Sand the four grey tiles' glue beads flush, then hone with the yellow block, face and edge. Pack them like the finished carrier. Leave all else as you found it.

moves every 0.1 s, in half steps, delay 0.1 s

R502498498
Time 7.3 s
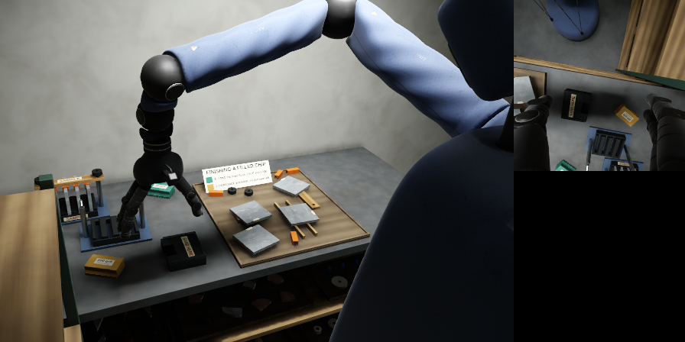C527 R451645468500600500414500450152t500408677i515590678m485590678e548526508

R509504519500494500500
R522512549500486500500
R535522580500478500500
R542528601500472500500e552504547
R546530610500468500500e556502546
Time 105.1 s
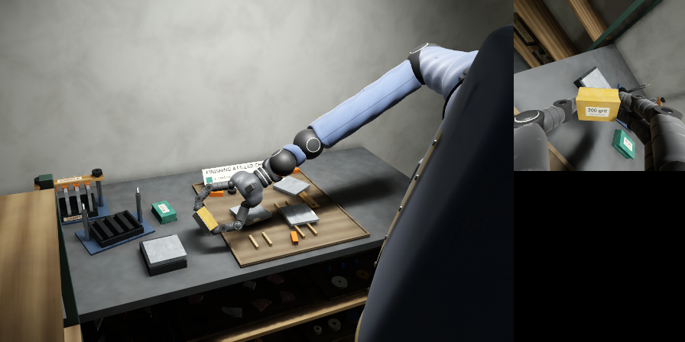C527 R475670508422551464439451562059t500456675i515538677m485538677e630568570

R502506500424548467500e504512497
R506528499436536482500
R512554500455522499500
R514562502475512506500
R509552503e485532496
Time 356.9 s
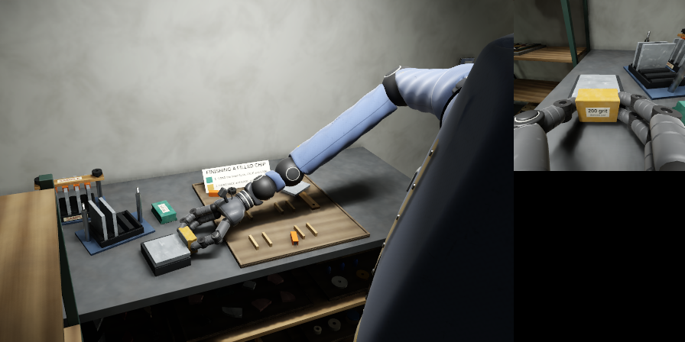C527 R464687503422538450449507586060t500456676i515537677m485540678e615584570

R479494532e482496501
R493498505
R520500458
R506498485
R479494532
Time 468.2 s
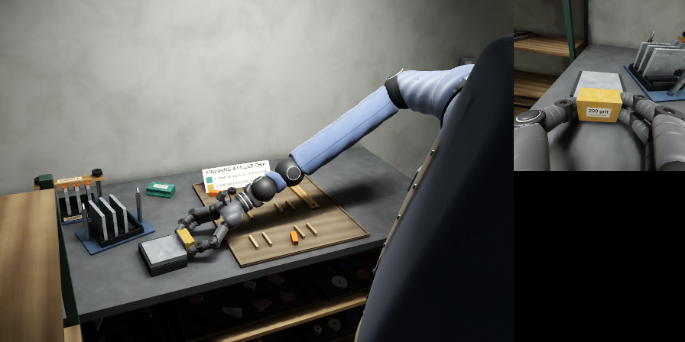C527 R461687504421544456451498587061t500457676i515541677m485540677e615586569

R504496487
R477496536
R491498509
R518498461
R506496485
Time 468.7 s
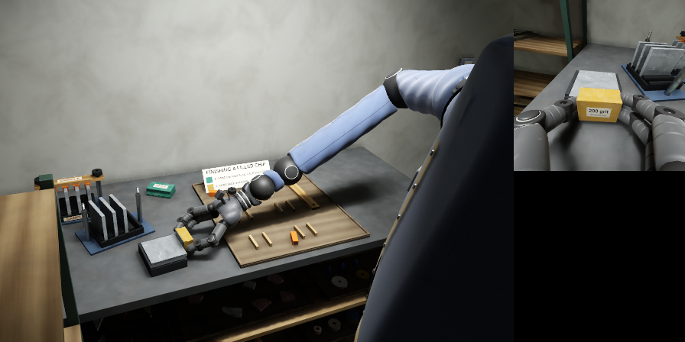C527 R462687503421544456451498587061t500457676i515541677m485540677e616586569

R479494534e486494502
R491496507
R518498461
R504496487
R479494534
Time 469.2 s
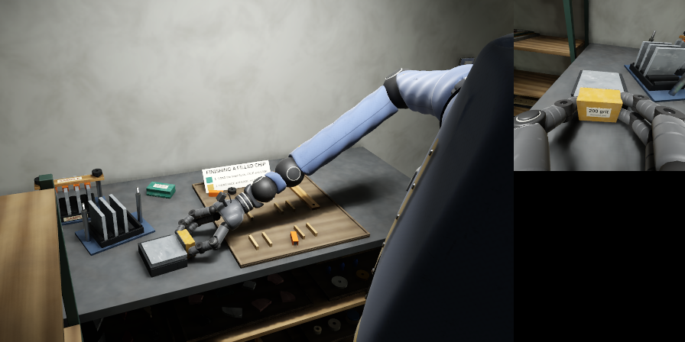C527 R463687501421544457451498587061t500457676i515541677m485540677e616586569

R493496507e494496501
R518500461
R504498487
R479496534
R491496507
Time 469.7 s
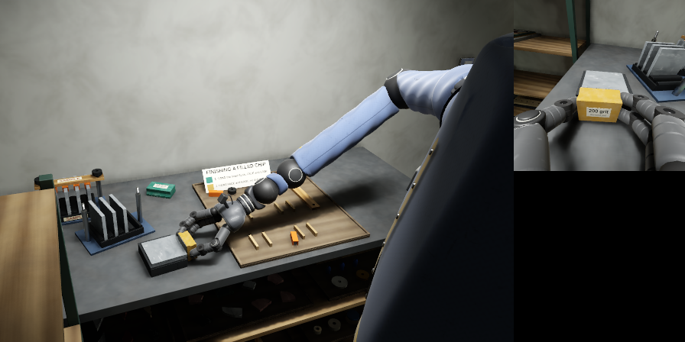C527 R461687504421544457451498587061t500457676i515541677m485540677e615586569

R520498456e506502499
R515496467
R493496507
R487496518
R491498509
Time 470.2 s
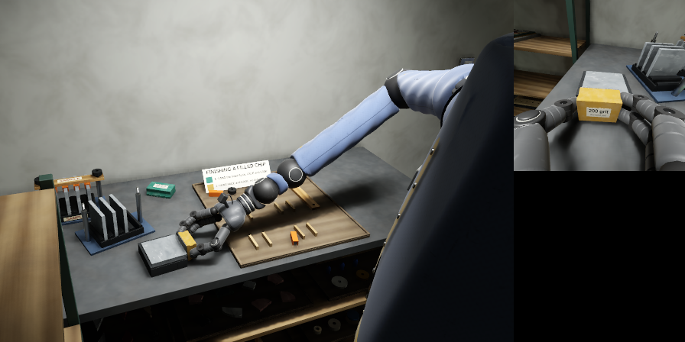C527 R462687502421544456451498587061t500457676i515541677m485540677e615586569

hold
hold
hold
hold
R518486509
R535476519504498501500
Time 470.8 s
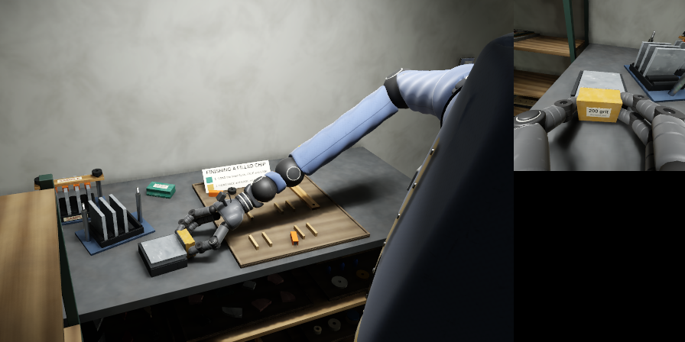C527 R463686503421544457451498587061t500457676i515541677m485540677e617585569

R528468514525484506500
R502460502551466512500
R470458487570450519500e453454511
R447460472579440524500e423452512
R434464466581432526500e400454508
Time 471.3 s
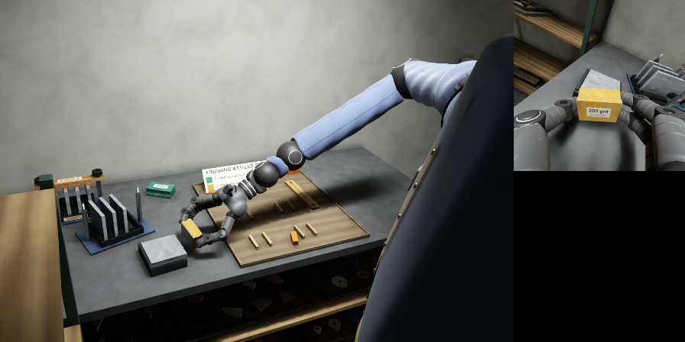C527 R463678504428552455432460561061t500457676i515541677m485540677e612574572

R432468464581428524500e391452503
R434474466577426526500e386450498
R436482467573422527500e377442491
R436488465569420526500e374444483
R432490464565418526500
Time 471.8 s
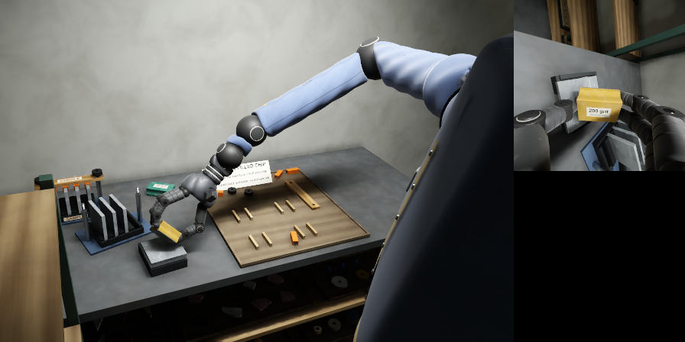C527 R444673494446570453443429459061t500457676i515541677m485540677e580560570

R433494462561412527500e363438465
R434494464559410525500e357428452
R436500465553408526500e359434441
R440508467548408525500e366442434
R440508469542408526500e369448425
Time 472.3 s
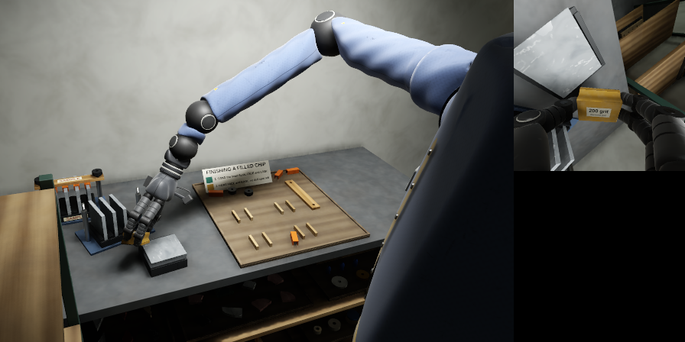C527 R426674486466583455521460411061t500457676i515541677m485540677e544543556

R442516467536412523500e372458417
R444526468532414521500e379466410
R447528470530410522500
R456528475525416518500e402500414
R467526481519428515500e432530442
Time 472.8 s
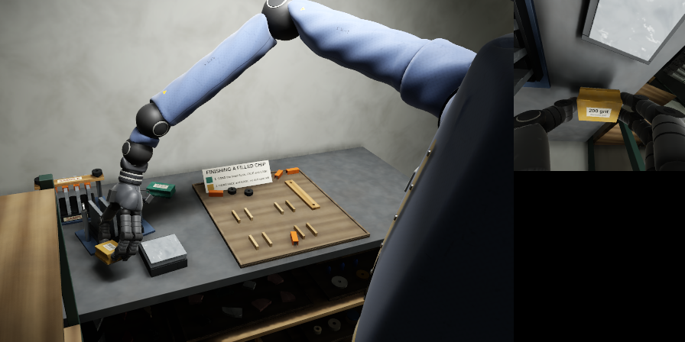C527 R413681479484589458584490447061t500457676i515541677m485540677e513534533

R480528487512450510500e461548470
R491532491505478505500e482558491
R493534495e494564501
R497534496e499560506
R499524496e501550504
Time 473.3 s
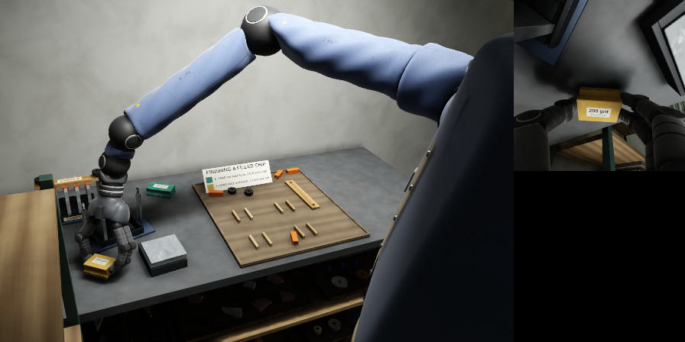C527 R408691477491591460596498474061t500457676i515541677m485540677e508547530

R501510496e500530502
Re498516500
hold
hold
R502506498t500511498i500494499m500490498
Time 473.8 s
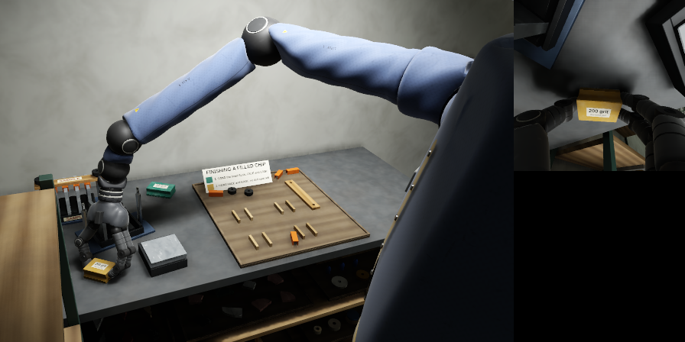C527 R408691476491591460596497474061t500457676i515541677m485540677e508549530

Rt500499500i500499500m500499500
Rt500498500i500501500m500501500
Rt500498500i500503501m500503500
Rt500498500i500504501m500504500
Rt500494500i500510501m500509500
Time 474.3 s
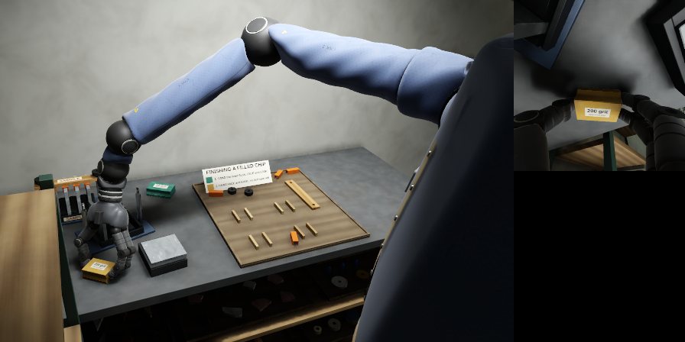C527 R408692476491591460596497473068t500452676i515542676m485543677e508550530

Rt500485500i500521502m500517501
Rt500480499i500529501m500518500
Rt500487500i500531501m500513500
Rt500496500i500527500
Ri500518499
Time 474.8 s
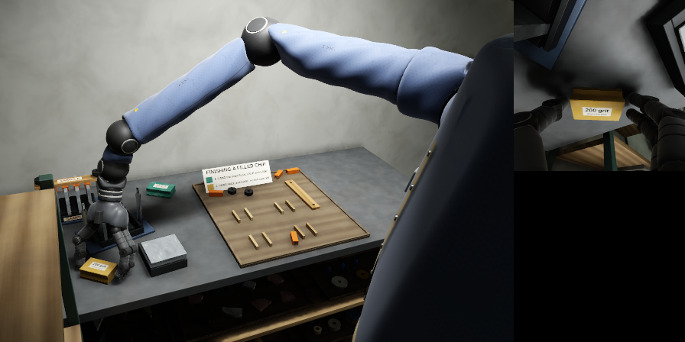C527 R408692477492591460596497474111t500433676i515570677m485562678e508550530

Ri500509499
Rt500501500i500502500
Ri500497501
Ri500494501
Ri500491501
Ri500489502
Ri500487502
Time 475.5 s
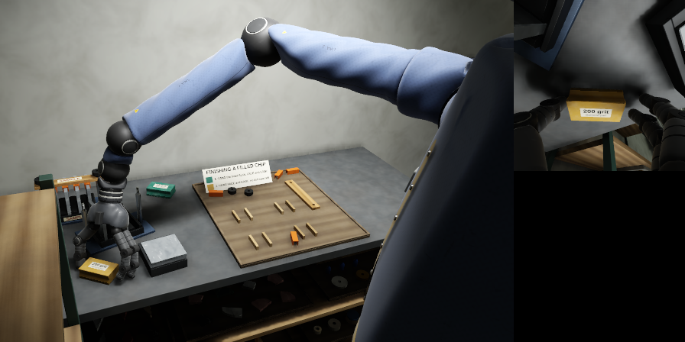C527 R409692477492591460596497474111t500435676i515575677m485563678e508550530

Ri500485502
Ri500484502
Ri500484502
Ri500484502
R500490502i500484502e510510511
R501466508i500484501e521506521
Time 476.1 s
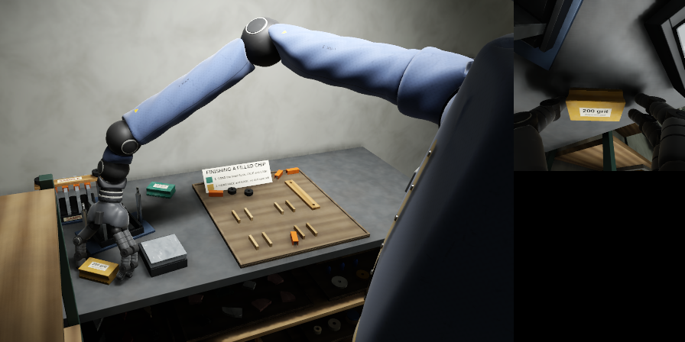C527 R409692477492591460596496474107t500435676i515566678m485563678e509550530

R504444512i500496500
R506434513i500506499
R505448507i500508499
R504474501i500507500
hold
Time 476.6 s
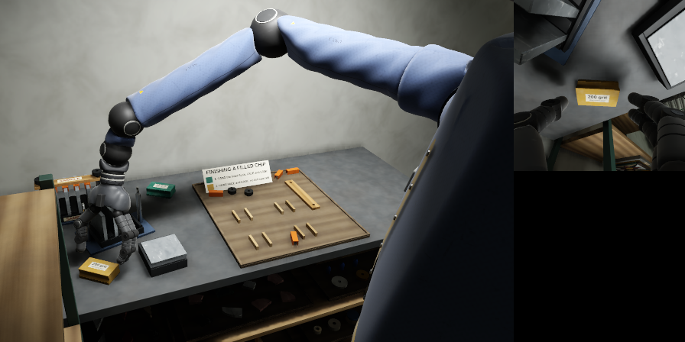C527 R409679480490591460596499473104t500435676i515561678m485563678e514544535

hold
hold
hold
hold
hold
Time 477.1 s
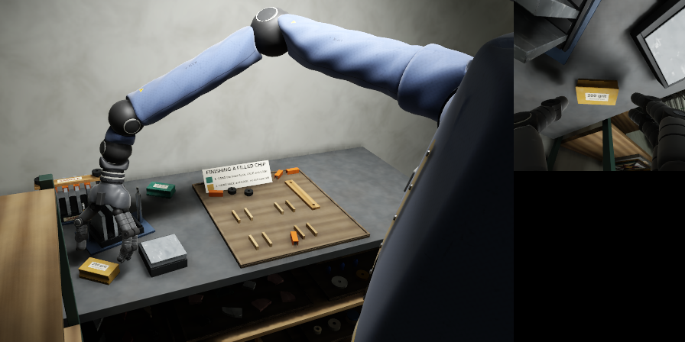C527 R409679480491591460596498473106t500435676i515564678m485563678e514544535

R502498498
hold
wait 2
R517484505496522499500t500511500i500492500m500491500
R536472513493544495500t500514500i500489500m500488500
R554464522487562492500i500489500m500488500
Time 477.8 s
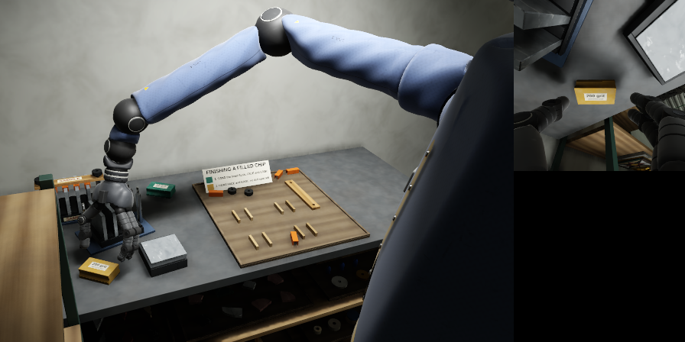C527 R413677482486591460591496458091t500443676i515558678m485556678e521545542

R562462523480574489500i500488500m500488500e612532580
R567466528476580488500t500503500i500488500m500488500e624536580
R571472527472580486500t500503500i500488500m500488500e629542573
R575480529468580487500t500510500i500488500m500488500e636548566
R580490530466580487500t500512500i500490500m500495500
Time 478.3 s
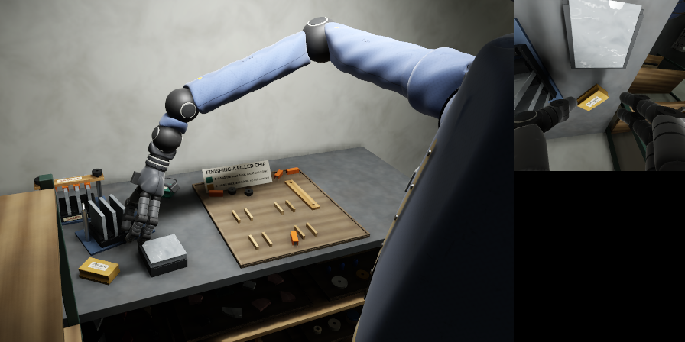C527 R433668490463583459531469410062t500454677i515539678m485538678e556554562

R582496534459580486500t500512500i500495500m500495500
R582504534453580487500t500501500m500498500
R582512534449582488500t500508498i500491498m500490498e648558526
R588524535443582487500t500504500i500498500m500498500e654554516
R584534533442574489500t500511498i500493498m500494499e643552506
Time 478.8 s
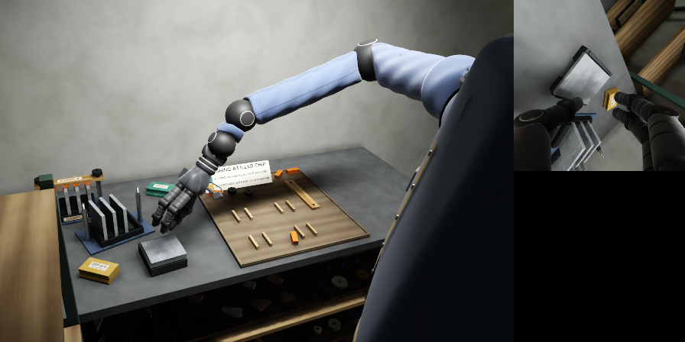C527 R453671500444572460465436432044t500465676i515531677m485531677e596569572

R567542526448560492500t500500501i500502501m500503501
R539544514461544494500t500499501
R512544502479522497500m500503501
R499540494i500502500
R495524493
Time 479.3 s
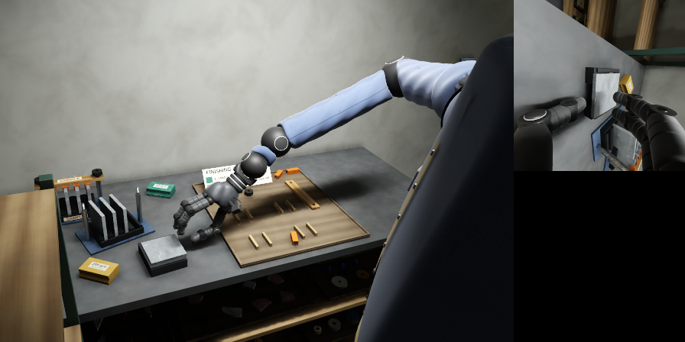C527 R461683503434564461444423468045t500465677i515533678m485533678e611579571

R499510496
hold
R502498498
hold
hold
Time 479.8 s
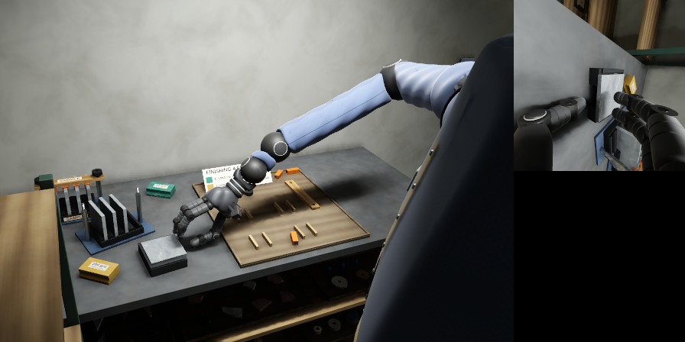C527 R461684503434564461444423468046t500465677i515534678m485533678e611580571

hold
hold
hold
R499498496
hold
hold
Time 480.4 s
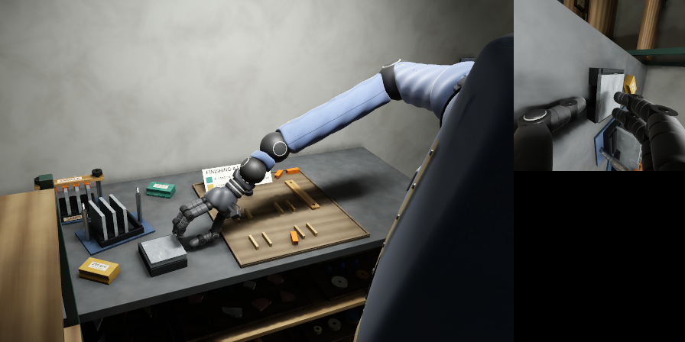C527 R461684503434564461444423468046t500465677i515534678m485533678e610580571

R486502490
R473508482500502500500
R466510477e461510498
R468506479
R473502482
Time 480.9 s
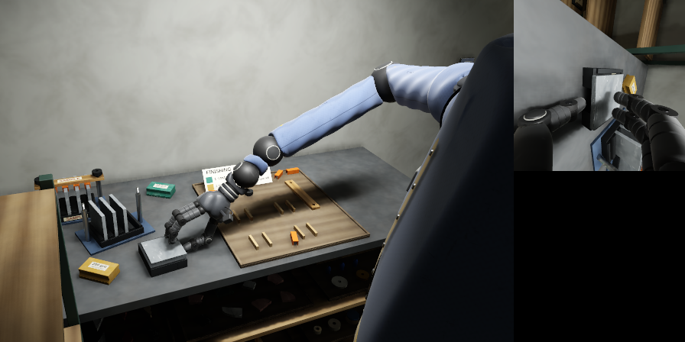C527 R454686499434564462444423468046t500465677i515534678m485533678e602582570

R477498485
R484486490493492497500
R491476497487482492500
R493472505482476491500
R491472505480472489500
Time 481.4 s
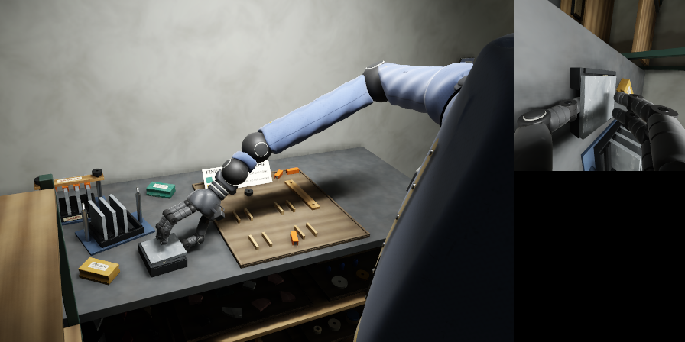C527 R451683498441563450444423469047t500464677i515534678m485533678e596581570

R489476508478468487500
R488476512478468487500
R486478514478468489500t500502499e426484491
R482478517478468489500
R480480517478468489500
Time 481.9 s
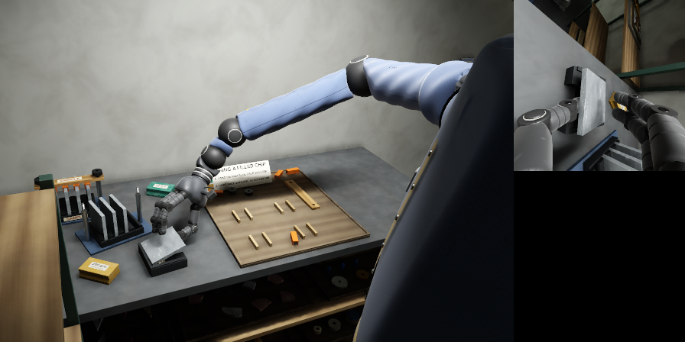C527 R448678501466555424445422469047t500464677i515534678m485533678e580577568

R480480515476470492500
R480480515476470492500
R482480513479470493500t500502500
R487484506487480496500
Rt500503500
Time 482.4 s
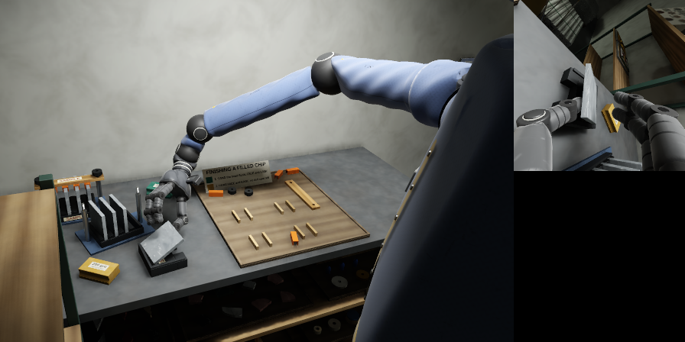C527 R443674505489540409447420471046t500464677i515534678m485533678e555575561

hold
R504494499
R502496498500500500500
hold
hold
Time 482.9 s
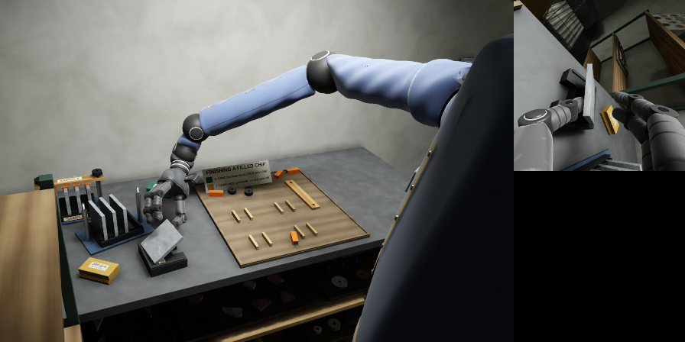C527 R443674505490540409447420470045t500466677i515534678m485533678e554574560

Ri500496500m500496500
Rt500501500i500495500m500495500
Ri500495500m500495500
Rt500501500i500495500m500495500
Rt500501500i500495500m500495500
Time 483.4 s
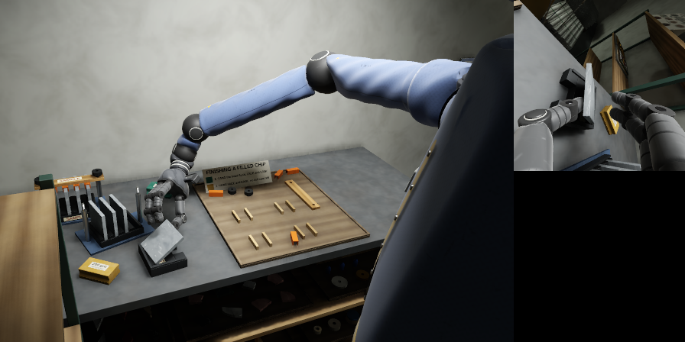C527 R444674505490540409447420470039t500465677i515528678m485527678e555574560

Ri500495500m500495500
Ri500495500m500495500
Rt500501500i500495500m500495500
Ri500495500m500495500
Ri500495500m500495500
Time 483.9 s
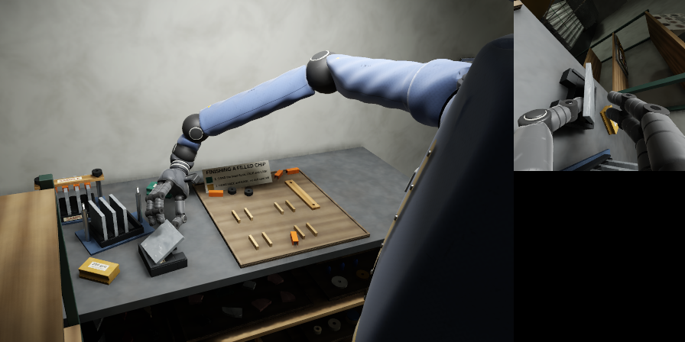C527 R444674505490540409447420470033t500465677i515521678m485521678e555574560

Ri500495500m500495500
Ri500495500m500495500
Ri500495500m500495500
Ri500495500m500495500
Ri500495500m500495500
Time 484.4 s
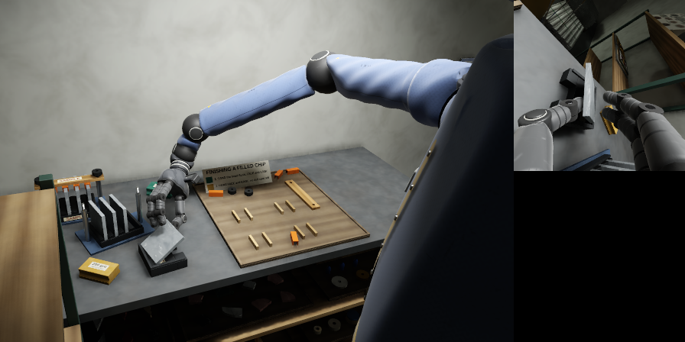C527 R444674505490540409447420470026t500465677i515514678m485514678e555574560

Ri500495500m500495500
Ri500495500m500495500
Rt500504499i500498499m500498499
Rt500514496i500493496m500492496
Rt500524492i500486492m500486492
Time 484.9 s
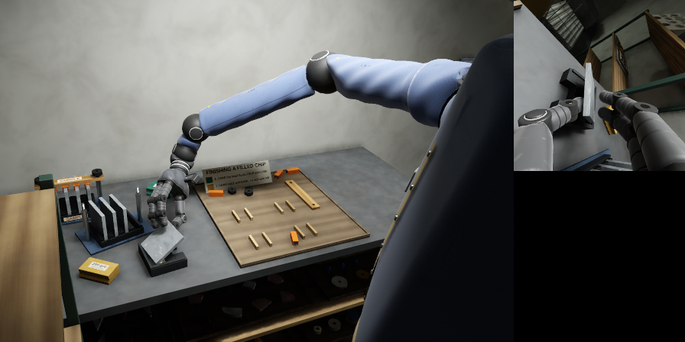C527 R444674505490540409447420470011t500472675i515506676m485505676e555574560

R500496498t500530488i500481490m500481490
Rt500522491
Rt500523491i500484493m500482492
hold
Ri500483492m500482491
Rm500482491
hold
R501494496
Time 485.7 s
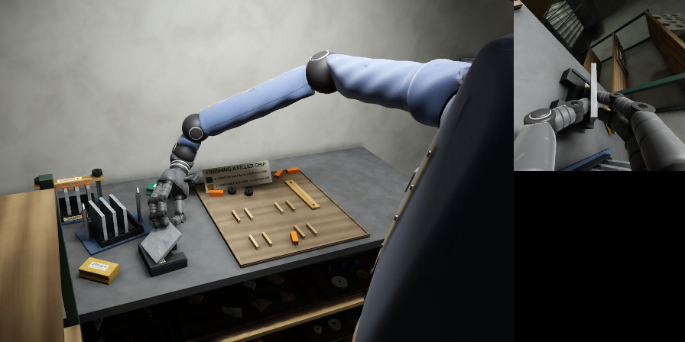C527 R443674505490540409447420470004t500476674i515502675m485503676e554574560

R501482496
R502470498
R502462498
R503458495
R507462493501498504500
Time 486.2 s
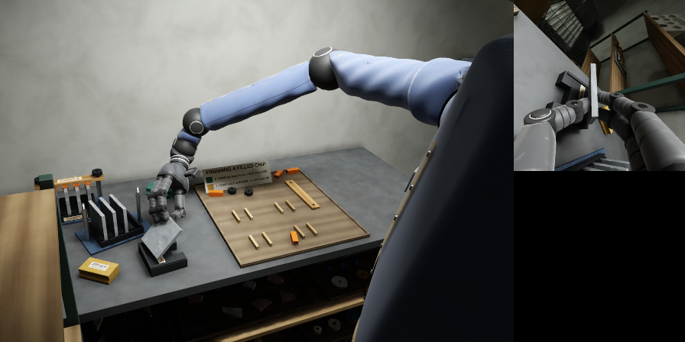C527 R444667505490541409448420470004t500476674i515503675m485503676e557571562

R511468494506498511500
R515474492521492531500
R519478489536486551500e546440521
R524482486543480558500
R526484486547476557500
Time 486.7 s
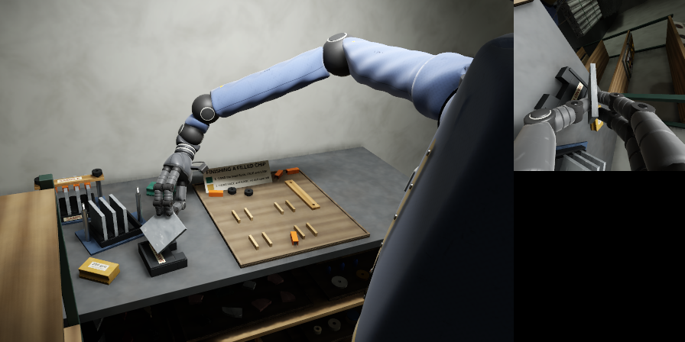C527 R448662503481559421486419443004t500476674i515503675m485503676e568558567

R524486486551474555500
R521488489553470552500
R515488490554466548500e516436501
R507488493555464544500e506440497
R499488494557462540500t500524490m500481489e493446493
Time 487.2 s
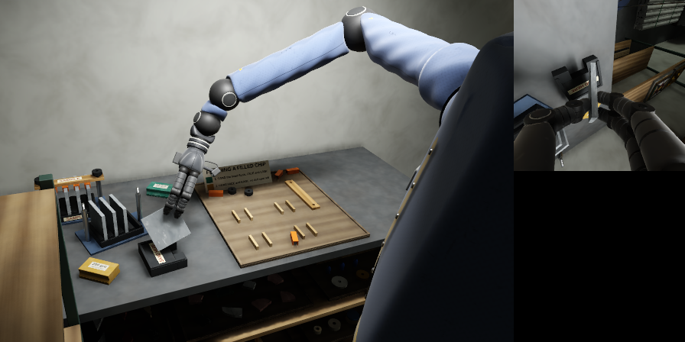C527 R452661502468580449539462416004t500476674i515503675m485503676e576541568

R495492497558460535500e489472494
R490488500560458531500e483474493
R492494499563456525500e470474489
R488490500564454520500e459484486
R484492499563454516500e449482482
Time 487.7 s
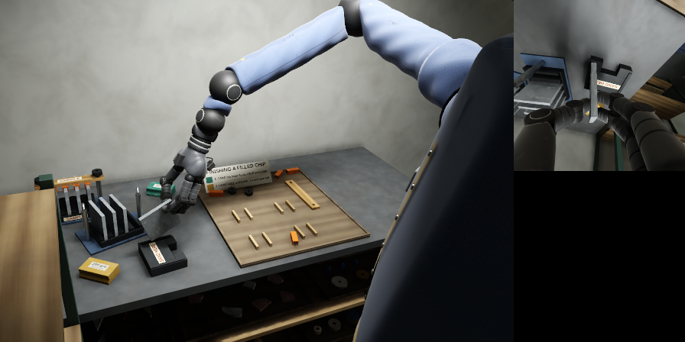C527 R449659503461590479572516432004t500476675i515503675m485503676e570533566

R480494499564454510500
R478494501566454506500e420476466
R476494504565454500500e418488464
R476496504566454496500
R472496504566456492500e399488447
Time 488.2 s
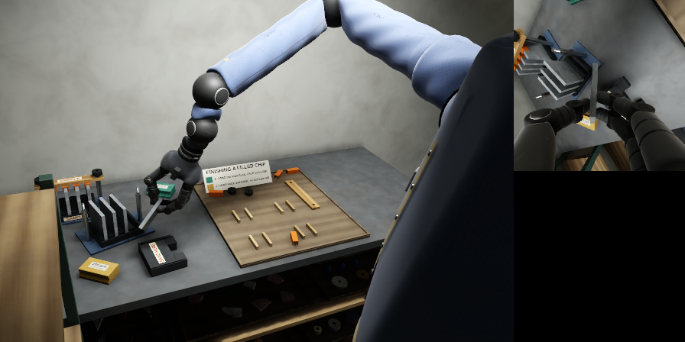C527 R442658506457588519590544496004t500476675i515502675m485502675e548526556

R472496504567458486500e394506442
R474498504566458480500e388510432
R474498502565460476500e379492414
R476500502562464472500e372484394
R476500502560468470500
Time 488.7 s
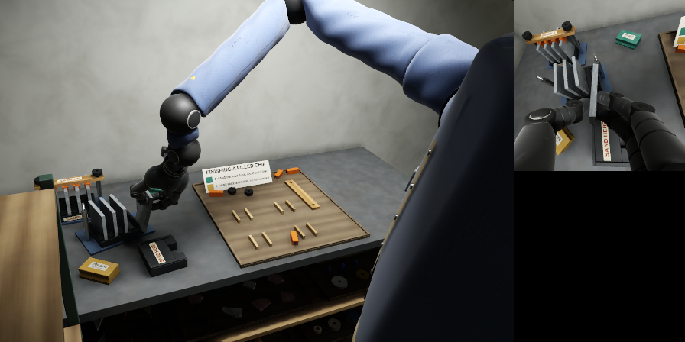C527 R435658509460578549587516546004t500476675i515502675m485502675e519523536

R484510500545478477500
R490522502526490488500
R496522503511496494500
R500512500506498497500
hold
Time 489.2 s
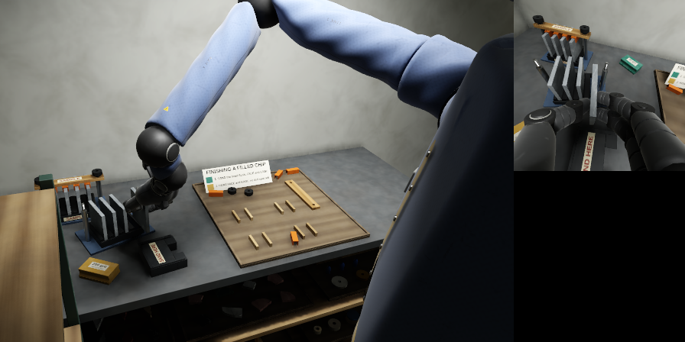C527 R432663510462570561581493558004t500476675i515502675m485502675e506526523

hold
R499496494
hold
Ri500483491m500483491
hold
hold
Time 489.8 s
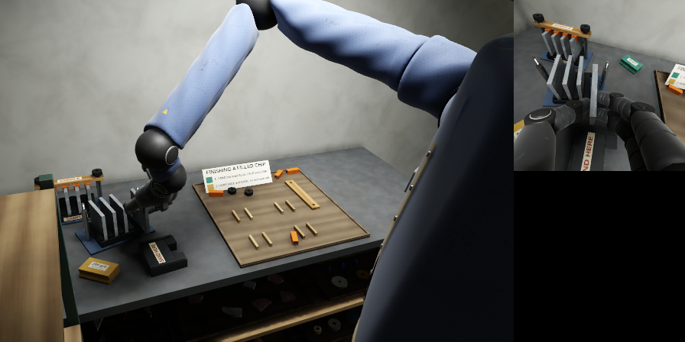C527 R432663510463569561581493558004t500476675i515502675m485502675e505526522

hold
R485494519505498505500
R468492539509496509500
R460492553510494511500
R456494553510494511500e523526533
R468504541507496509500e524544537
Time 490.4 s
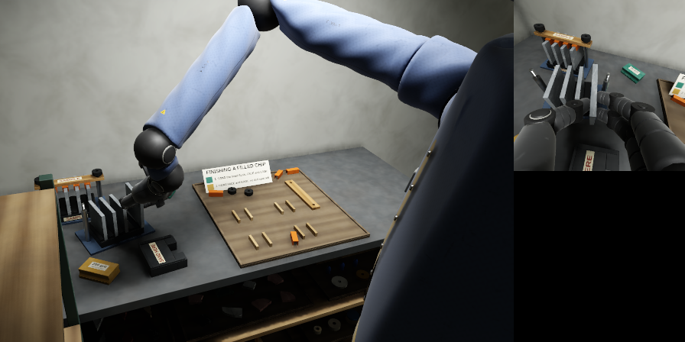C527 R424662521456563564580494560004t500476675i515502675m485502675e508529526

R482518525e516546528
R493522507503498504500e511544521
R498518500e511542519
R503518495501498504500e513542520
R501516496e513538518
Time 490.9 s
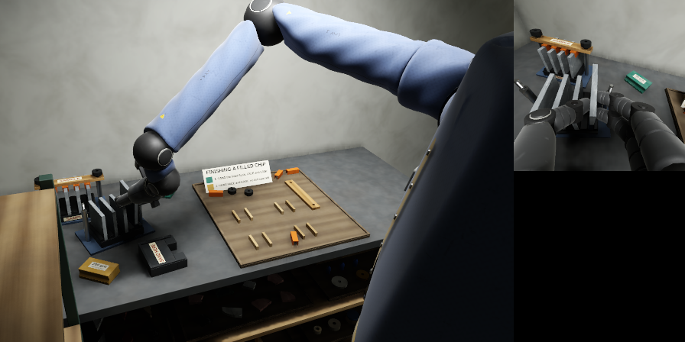C527 R421668524454561565579495561004t500476675i515502675m485502675e511540531

R504510497e508524511
Re505510505
R502498498
hold
hold
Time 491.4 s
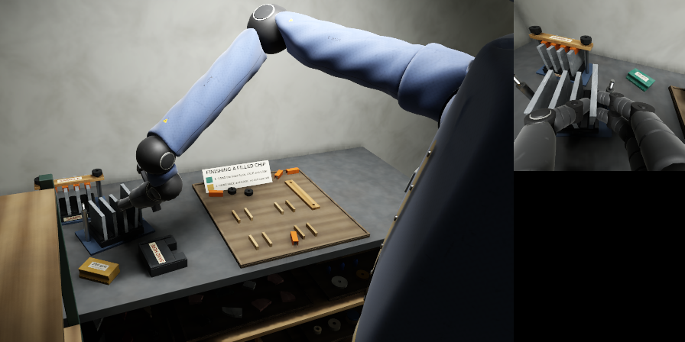C527 R421670524453560564579497561004t500476675i515503675m485502675e512542533

R505504495498500502500
R509512495497500505500
R511512492496500501500e512520514
R511512492495500497500e519526519
R500504502491498491500e536522533
